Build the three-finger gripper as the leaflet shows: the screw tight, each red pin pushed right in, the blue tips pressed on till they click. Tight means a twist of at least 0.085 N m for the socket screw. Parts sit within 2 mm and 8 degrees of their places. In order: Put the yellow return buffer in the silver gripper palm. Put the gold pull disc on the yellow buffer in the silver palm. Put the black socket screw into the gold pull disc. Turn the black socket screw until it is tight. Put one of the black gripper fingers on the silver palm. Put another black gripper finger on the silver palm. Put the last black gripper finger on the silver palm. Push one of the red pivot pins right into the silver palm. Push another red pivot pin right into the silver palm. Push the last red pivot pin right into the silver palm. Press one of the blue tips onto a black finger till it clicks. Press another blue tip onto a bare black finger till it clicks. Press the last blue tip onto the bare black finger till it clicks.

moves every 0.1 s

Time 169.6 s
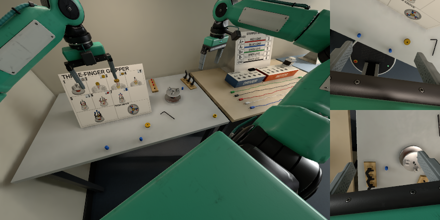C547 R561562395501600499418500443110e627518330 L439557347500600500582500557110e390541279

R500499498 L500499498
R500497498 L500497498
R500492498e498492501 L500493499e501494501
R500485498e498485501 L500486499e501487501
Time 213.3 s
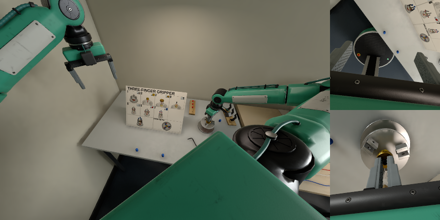C547 R582651373501600499416501447009e641549319 L439557347500600500582500557110e390541279

R500499499500562500500
R500499499500562500500
R500499499501562500500
R500499499501562500500
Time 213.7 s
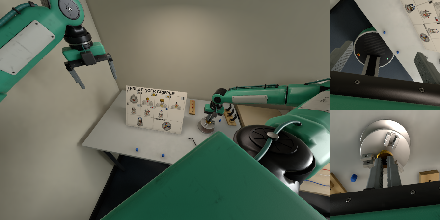C547 R582651372501600499402501522009e642549319 L439557347500600500582500557110e390541279

R500499499501562500500e500502501
R500499499501562500500
R500499499501562500500
R500499499501562500500e501504501
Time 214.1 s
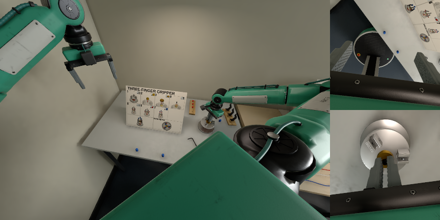C547 R582650372501600499466501594009e642549319 L439557347500600500582500557110e390541279

R500499499501562500500
R500499499501562500500
R500499499501548500500
R500499499500525500500
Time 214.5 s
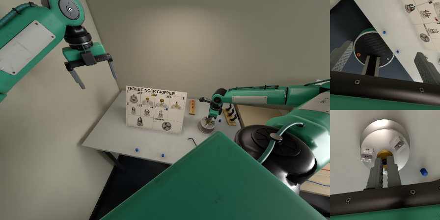C547 R582651373501600499535500593009e642550318 L439557347500600500582500557110e390541279

hold
hold
R500499499501500500514
R500499499501500500507
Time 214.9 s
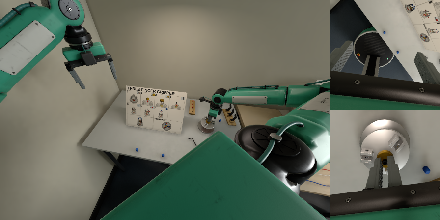C547 R582651373501600499542500591021e642550318 L439557347500600500582500557110e390541279

hold
hold
R499498498500496500500
R500498498500475500500
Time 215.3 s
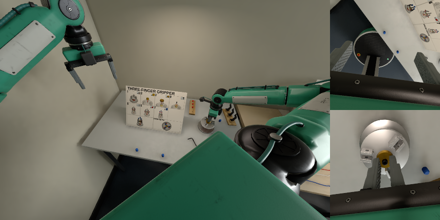C547 R582651372501600499537500593016e642550318 L439557347500600500582500557110e390541279

R500499499500452500500
R500499499500440500500
R499499499499438500500e499502503
R499499498499438500500
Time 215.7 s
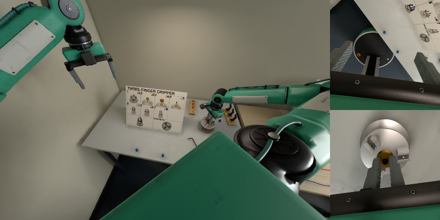C547 R582650373501600499455501589016e642549318 L439557347500600500582500558110e390541279

R500499499500438500500
R500498499500438500500
R500498499500438500500
R499499498500438500500e500503502
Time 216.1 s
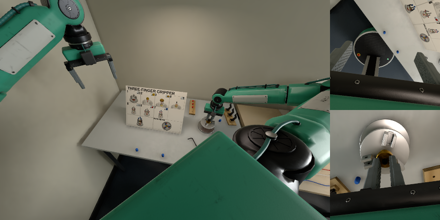C547 R582650373501600499402501521016e642549319 L439557347500600500582500557110e390541279

R500499498500439500500
R500498499500438500500
R500499499500438499500
R499499499500438500500
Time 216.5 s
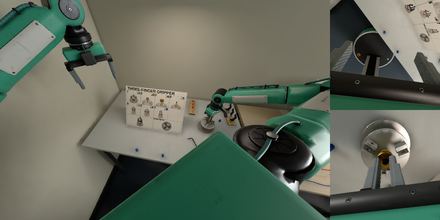C547 R582651373501600499422500437016e642549319 L439557347500600500582500557110e390541279

R499499499500438500500e500503502
R500499498500438500500
R500499499500438500500
R500499498500438500500
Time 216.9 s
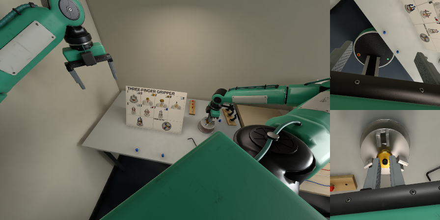C547 R582651372501600499500499400016e642549319 L439557347500600500582500557110e390541279

R500499499500438500500
R500498499500438500500
R500499499500438500500e500502501
R500499498500438500500
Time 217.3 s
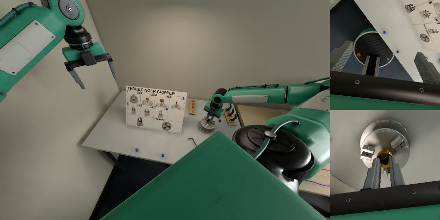C547 R582651372501600499578499437016e641548319 L439557347500600500582500558110e390541279

R500499498501438500500
R500498499501438500500
R500499499500438500500
R499499499500438500500
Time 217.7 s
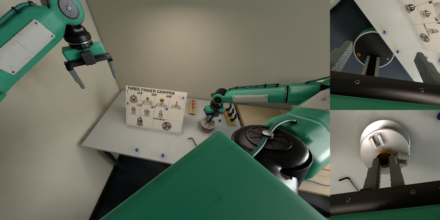C547 R582650372501600499598500521016e641548319 L439557347500600500582500557110e390541279

R499499499500442500500e499503503
R500498499500463500500
R500498499500486500500
hold
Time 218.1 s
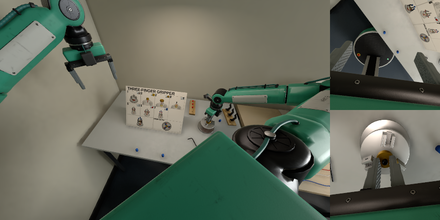C547 R582651373501600499579500561016e641549319 L439557347500600500582500557110e390541279

hold
R500499499500500500484
hold
hold
hold
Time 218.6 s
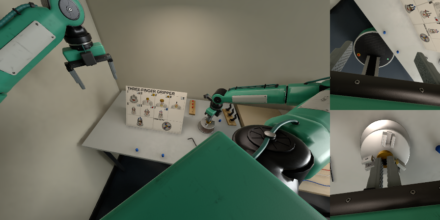C547 R582651373501600499579500561008e641549319 L439557347500600500582500558110e390541279

R500499499501504500500
R500499499501525500500
R500499499501547500500
R500499498500559500500
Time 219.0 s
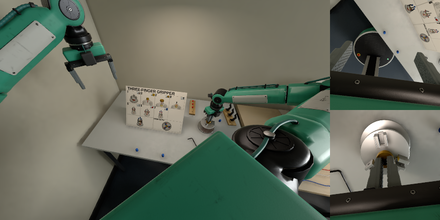C547 R582651373500600499598500521008e641548319 L439557347500600500582500557110e390541279

R500499498500562500500e499503502
R500499498500562500500
R500499498500562500500
R500499498500562500500
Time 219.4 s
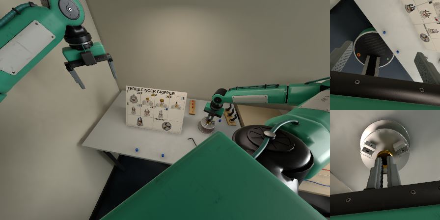C547 R582651372501600499578499437008e642548319 L439557347500600500582500557110e390541279

R499499499500562500500e499505503
R499499499500562500500
R499499499500562500500
R499499499500562500500
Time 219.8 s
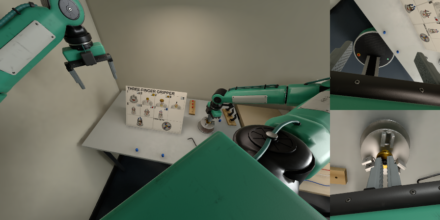C547 R582651373501600499511499401008e641549319 L439557347500600500582500557110e390541279

R499499499501562500500
R500499499501562500500e500503501
R500499499501562500500
R500499499500562500500
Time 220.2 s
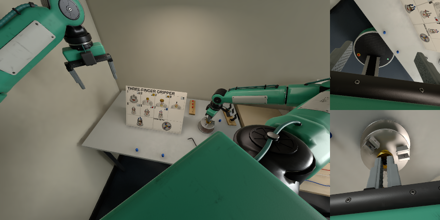C547 R582651372501600499422500437008e642549319 L439557347500600500582500558110e390541279

R499499499500562500500
R499499499501562500500
R500499499501562500500e500503501
R500499499501562500500
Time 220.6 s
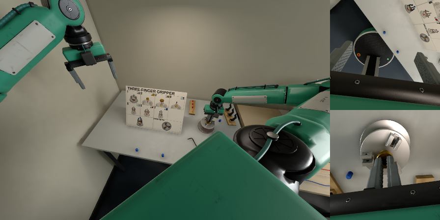C547 R582651372501600499402502521008e642549319 L439557347500600500582500557110e390541279

R500499499501562501500
R500499499501562500500
R500499499501562500500e500502501
R500499499501562500500
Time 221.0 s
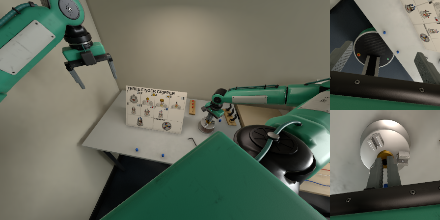C547 R582651372501600499455501589008e642549319 L439557347500600500582500558110e390541279

R500499499501562500500
R500499499501562500500e500504502
R500499499501558500500
R500499499501538500500
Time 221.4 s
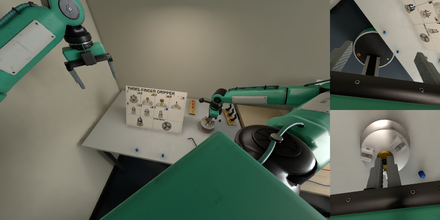C547 R582651372501600499537501593008e642550318 L439557347500600500582500557110e390541279

hold
hold
R500499499500500500500
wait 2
R500499499500500500515
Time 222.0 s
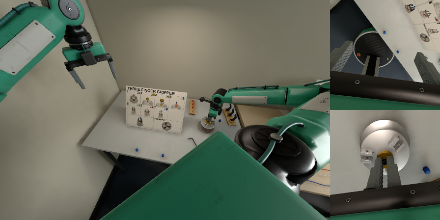C547 R582651373501600499542500591009e642550318 L439557347500600500582500558110e390541279

R500499499500500500508
hold
hold
R500498498500496500500
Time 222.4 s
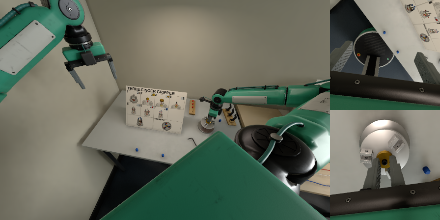C547 R582651373501600499541501591016e642550318 L439557347500600500582500557110e390541279

R500498498500475500500
R500499499500453500500
R499499499500441500500
R499499499500438500500
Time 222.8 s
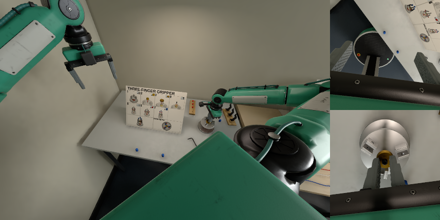C547 R582651373501600499476501597016e642550319 L439557347500600500582500557110e390541279

R500499499500438500500e500502502
R500499498500438500500
R500498499500438500500
R500499498500438500500
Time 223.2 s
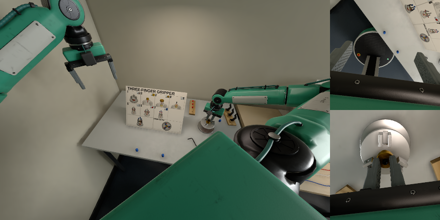C547 R582651373501600499409501542016e642550319 L439557347500600500582500557110e390541279

R499499499500438500500
R500499498500438499500e500504502
R500498499500438499500
R500498499500438500500
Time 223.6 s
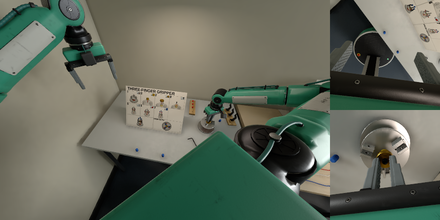C547 R582651373501600500406501467016e642550318 L439557347500600500582500557110e390541279

R500499498499438500500
R499499499500438500500
R499499499500438500500
R500499499500438500500
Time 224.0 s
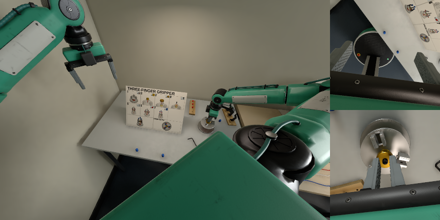C547 R582651373501600499478499403016e641549319 L439557347500600500582500557110e390541279

R500499498500438499500e500502501
R500499499500438500500
R500499499500438500500
R500498499500438500500
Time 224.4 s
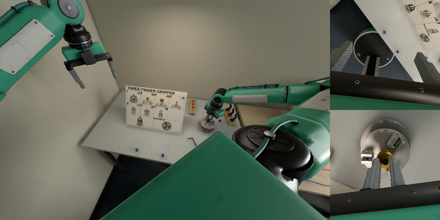C547 R582651373501600499562499421016e641548319 L439556347500600500582500557110e390541279

R500499498500438500500
R500499498500438500500e500502501
R500499499500438500500
R500498499500438500500
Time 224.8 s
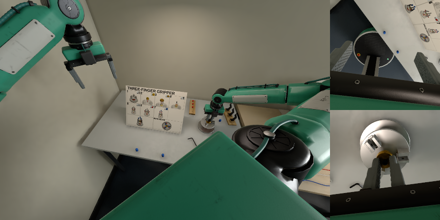C547 R582650373501600499600499499016e641548319 L439557347500600500582500557110e390541279

R500499499500438500500
R499499498500442500500
R499499499500462500500
hold
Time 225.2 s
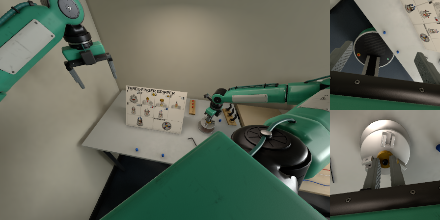C547 R582651373501600499579500561016e641547320 L439557347500600500582500557110e390541279

hold
hold
R500498498500500500484
hold
hold
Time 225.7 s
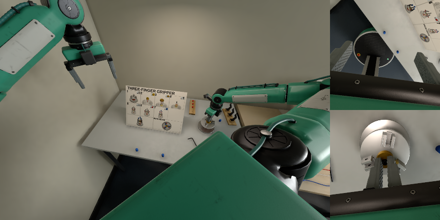C547 R582650372501600499579500561009e641547320 L439557347500600500582500557110e390541279

hold
R500498499501514500500
R500499499501537500500e501504500
R500499499500555500500
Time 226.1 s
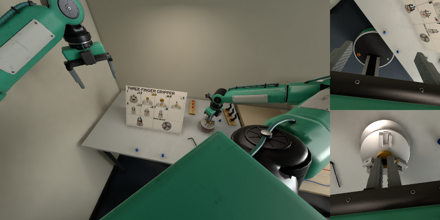C547 R582651372501600499591500541009e641548319 L439557347500600500582500557110e390541279

R500499499500561500500
R500499499500562500500
R500499499501562500500
R500499499501562500500
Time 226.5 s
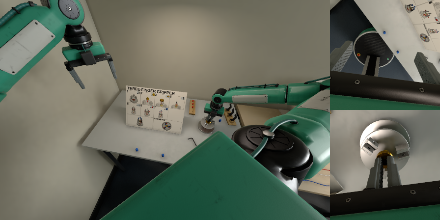C547 R582651373501600499590499456009e641548319 L439557347500600500582500558110e390541279

R500499499500562500500e500505502
R500499499500562500500
R500499499500562500500
R500499499501562500500
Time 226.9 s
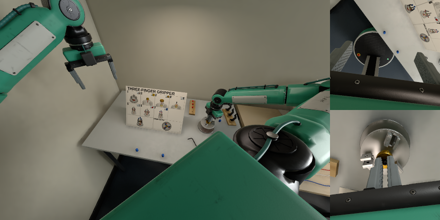C547 R582651373501600499522499402009e641549319 L439557347500600500582500557110e390541279

R500499499501562500500
R500499499500562500500e500503501
R500499499500562500500
R500499499500562500500
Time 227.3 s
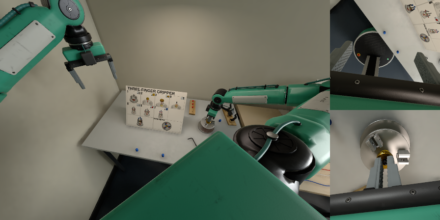C547 R582651372501600499438500422009e642549319 L439557347500600500582500558110e390541279

R500499499501562500500
R500499499501562500500
R500499499500562500500e501505501
R500499499500562500500
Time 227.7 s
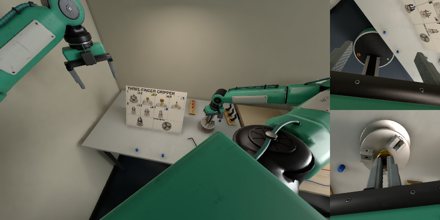C547 R582651372501600499400501499009e642550319 L439557347500600500582500557110e390541279

R500499499501562500500
R500499499501562500500
R500499499501562500500
R500499499500562500500
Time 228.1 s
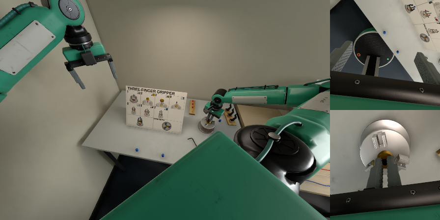C547 R582651372501600499437501577009e642550319 L439557347500600500582500557110e390541279

R500499499501562500500
R500499499501562500500e501504501
R500499499501562500500
R500499499500549500500
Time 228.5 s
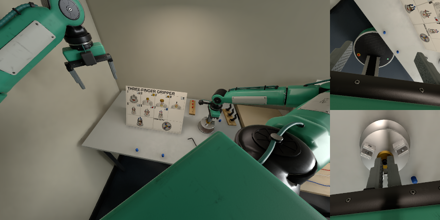C547 R582651372501600499520501598009e642551318 L439557347500600500582500557110e390541279

R500499499500525500500
hold
hold
R500499499501500500514
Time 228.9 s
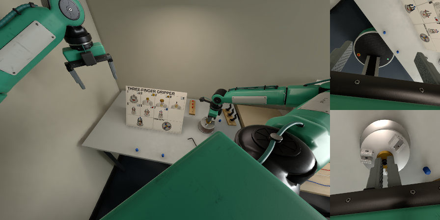C547 R582651372501600499541501591009e642550319 L439557347500600500582500557110e390541279

R500499499501500500507
R500499498500496500500
R500498498500475500500
R499498499500453500500
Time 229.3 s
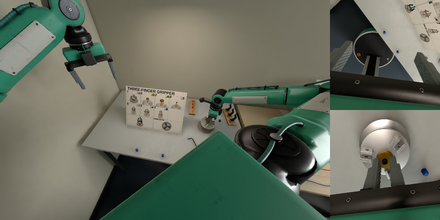C547 R582651372501600499529501596016e642550318 L439557347500600500582500557110e390541279

R499498499500441500500
R499499499500438500500e500503502
R500498499500438500500
R500498499500438500500
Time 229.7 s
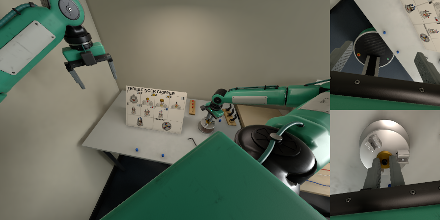C547 R582651373500600499446501584016e642550318 L439557347500600500582500558110e390541279

R500498498500438499500
R499499498500438499500
R499499499500438500500
R500499499499438500500e500503502
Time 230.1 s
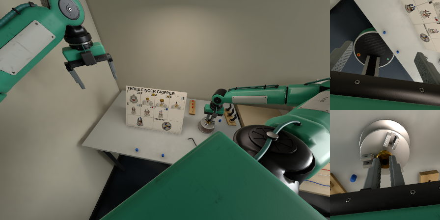C547 R582651372501600500401501510016e642549319 L439557347500600500582500557110e390541279

R500498499500438500500
R500498499500438500500
R500499498500438499500
R500499498500439499500
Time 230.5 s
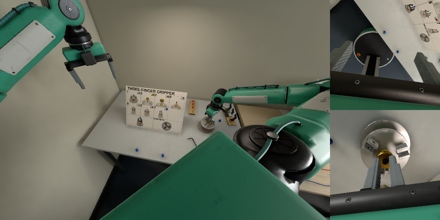C547 R582651372501600499429500429016e642549319 L439557347500600500582500557110e390541279

R499499499500439500500
R500499499500438500500e500502501
R500499499500438500500
R500498499500438500500
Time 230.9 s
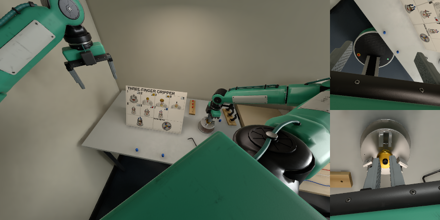C547 R582651373501600499510499401016e642549319 L439557347500600500582500558110e390541279

R500499498500438499500
R499499499500438500500
R500499498500438500500e499502502
R500498499500438500500
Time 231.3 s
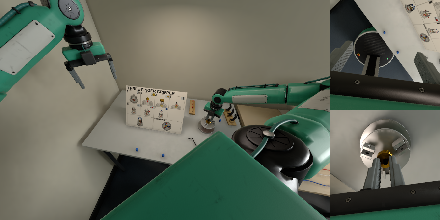C547 R582651372501600499584499446016e641548319 L439557347500600500582500557110e390541279

R500498499500438500500
R500499498500442500500
R500499499500463500500
hold
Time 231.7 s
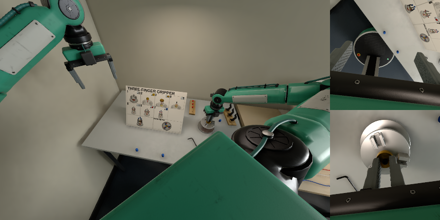C547 R582651372501600499599500515016e641548319 L439557347500600500582500557110e390541279

R500499499500498500500
hold
hold
R499499499501500500484
hold
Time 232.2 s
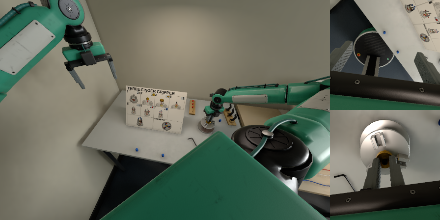C547 R582651373501600499598499520014e641548319 L439557347500600500582500557110e390541279

hold
hold
R500499498500504500500
R500499498500524500500
